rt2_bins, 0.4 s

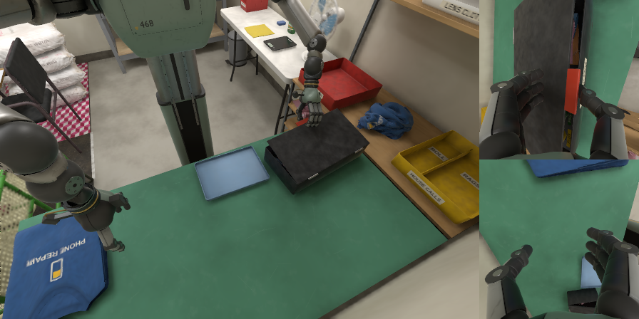R 539 -273 269, -1 0 -100, -100 0 1, 88, tips 0 -54 145, 23 51 147, 0 52 147, -23 52 147. L 281 476 146, 55 -26 -80, -84 -14 -53, 50, tips 0 35 145, 23 -33 147, 0 -33 147, -23 -33 146. Base. Camera 828 -50 820, -55 21 -81, 36 93 0

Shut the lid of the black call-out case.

0 128 128 128 128 128 128 77 128 128 128 128 128 128 128 128 128 128 128 128 127 128 121 128 128 128 157 128 127 128 128 128 128 128 128 128 128 128 128 128 128 128
